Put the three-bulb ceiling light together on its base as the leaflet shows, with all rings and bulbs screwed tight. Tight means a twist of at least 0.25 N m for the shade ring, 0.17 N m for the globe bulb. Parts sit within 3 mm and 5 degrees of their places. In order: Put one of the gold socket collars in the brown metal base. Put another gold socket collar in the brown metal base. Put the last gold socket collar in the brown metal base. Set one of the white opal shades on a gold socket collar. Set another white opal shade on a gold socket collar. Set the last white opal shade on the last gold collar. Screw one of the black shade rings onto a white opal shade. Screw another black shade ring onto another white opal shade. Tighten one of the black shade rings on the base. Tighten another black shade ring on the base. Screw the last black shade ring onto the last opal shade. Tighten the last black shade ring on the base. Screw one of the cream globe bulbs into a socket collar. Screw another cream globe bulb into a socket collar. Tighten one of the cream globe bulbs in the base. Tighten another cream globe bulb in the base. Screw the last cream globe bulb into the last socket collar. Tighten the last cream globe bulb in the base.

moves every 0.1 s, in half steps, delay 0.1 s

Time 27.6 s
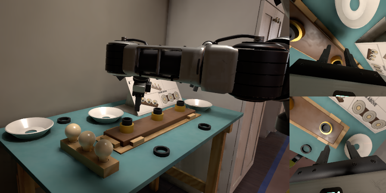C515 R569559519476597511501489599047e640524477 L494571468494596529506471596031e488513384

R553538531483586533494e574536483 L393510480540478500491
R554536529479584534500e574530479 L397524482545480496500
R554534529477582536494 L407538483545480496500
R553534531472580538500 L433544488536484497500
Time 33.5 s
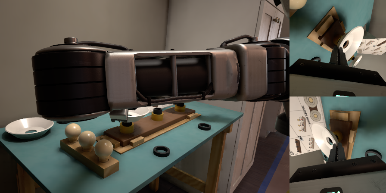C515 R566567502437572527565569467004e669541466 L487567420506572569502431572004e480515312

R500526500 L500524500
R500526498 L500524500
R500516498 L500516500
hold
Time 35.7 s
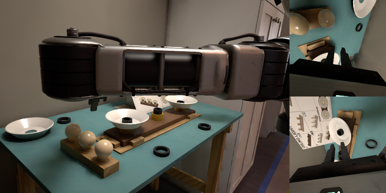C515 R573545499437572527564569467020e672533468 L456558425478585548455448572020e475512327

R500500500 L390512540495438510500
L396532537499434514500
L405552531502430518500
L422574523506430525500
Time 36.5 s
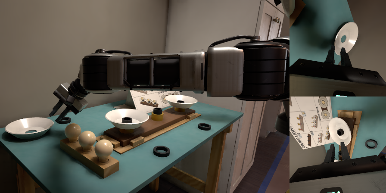C515 R573545499436572527564569467020e672533468 L420577437435575506425434510020e479521367

L498512500
hold
L500502500
hold
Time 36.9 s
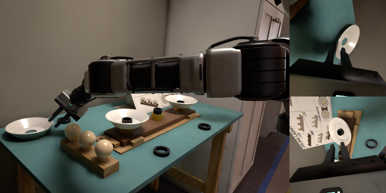C515 R573545499436572527564569467020e672533468 L419581437431572504428431504020e481524369

hold
L494512501
L486522503
L480526504
L478524502
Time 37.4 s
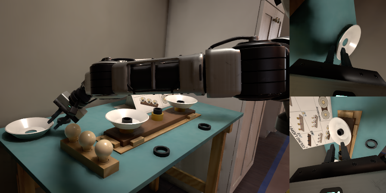C515 R573545499436572527564569467020e672533468 L417584437431572504428431504020e482525371

L484518501
L490510501
hold
L500502500
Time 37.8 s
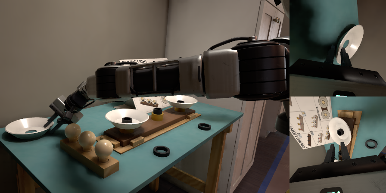C515 R573545499436572527564569467020e672533468 L413588437431572504428431504020e484527374

hold
L500500500500500500480
L500500500
hold
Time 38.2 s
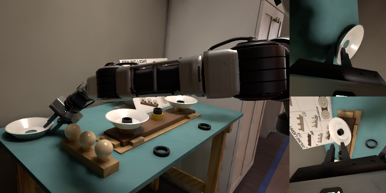C515 R573545499436572527564569467020e672533468 L413588437431572504428431504012e484528374

hold
hold
hold
R509502509495500489500 L502480500
R522504518490500479500 L502454500500500500500
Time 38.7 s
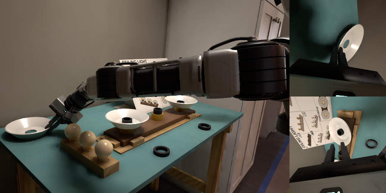C515 R573545499437573527565568467020e672533468 L413588437431572504428431504004e484527374

R535504529487500467500 L500418502500502502500
R549506535484500458500 L506398503500506502500
R553506537480498454500 L514388505502508502500
R555504539478498452500 L524392506500510502500
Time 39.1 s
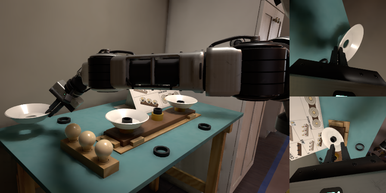C515 R581546506459589518580545461020e666529472 L415570438431572506428431506004e480520370

R555502539480500452500e448458523 L541402512500510500500
R553502535482500454500e458448518 L561416516500510500500
R546500528485500462500e467452513 L585438520500510502500
R532500521490500473500e475464508 L598462523500508502500e500474498
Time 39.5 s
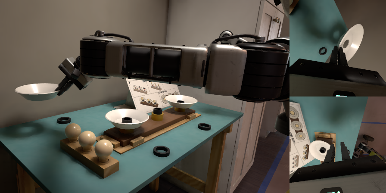C515 R593547514491600503590509457020e655520476 L425550440432572511429431511004e478511364

R517500512495500486500 L604482526500508502500
R506500505498500496500 L608492526500508500500
L610498526500508500500
L608500526500508502500
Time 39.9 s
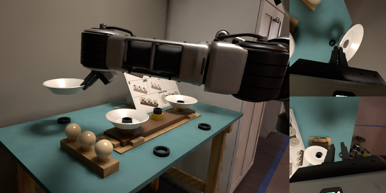C515 R596546516500600500591499457020e652516477 L448547445433572515429431516004e478507365

L608500526500508502500
L610500526500508500500
L610500526502508500500
L608500526502508500500
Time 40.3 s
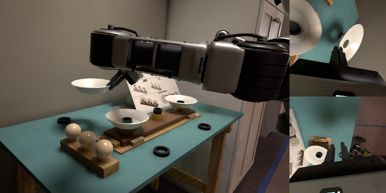C515 R596547516500600500591500457020e652516477 L472547451434572519431431520004e481507372

L608500524500508502500
L608498524500508502500e535492553
L608498526500510500500e543476556
L608498526500508500500e551462557
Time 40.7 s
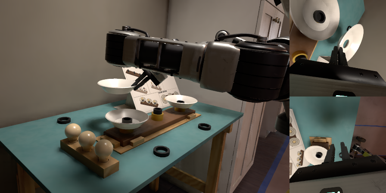C515 R596547516500600500590500457020e652516477 L495547456435572523432431524004e488506384

L608498524500508502500e559460558
L606498524500508502500e563464554
L606498524502508500500e572460551
L602500524502508500500e574466547
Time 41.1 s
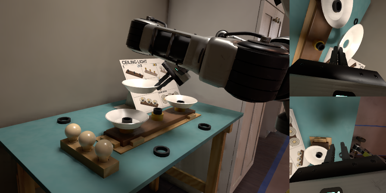C515 R596547516500600500590500457020e652516477 L518547462436572527434431528004e500499396

L583498518e561482536
L559498512500504500500
L530498507
L510500503
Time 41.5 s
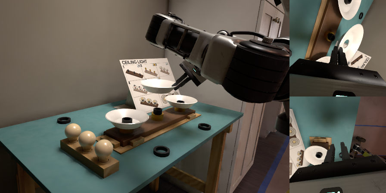C515 R596547516500600500590500457020e652516477 L535547465438572529434431531004e513494404

L500500500
L500498500502502502500
hold
hold
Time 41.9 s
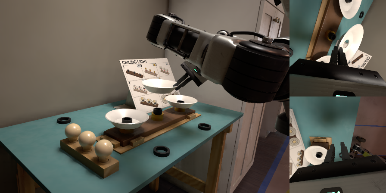C515 R596547516500600500590500457020e652516477 L535547466438572530435431531004e514495405

L498520502500500502500
L498544502498500502500
R500500500 L500564502498500502500
L500572502498500502500
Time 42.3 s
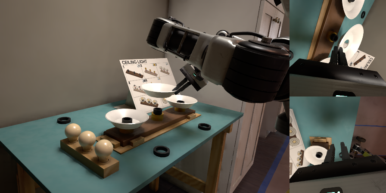C515 R596547516500600500590500457020e652516477 L535554466437572529435431532004e514497406

L500568502498500502500
L500556502498500502500
L500540502
L502528500
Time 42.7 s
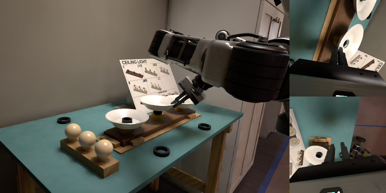C515 R596547516500600500590500457020e652516477 L534567466437572528436431533004e516505408

L502526498
L502534498
L500532500
hold
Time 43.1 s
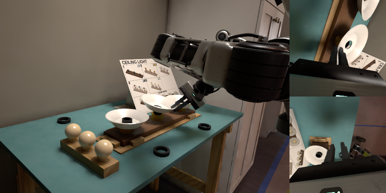C515 R596546516500600500590500457020e652516477 L535571466435570529438428532007e518508409

hold
hold
L496500500
L496486500
L496472500
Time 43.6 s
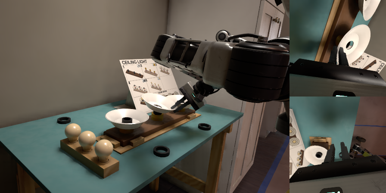C515 R596547516500600500590500457020e652516477 L535571466435570529437429532007e518508409

L500464498
L498448500
L500438498
L500436500
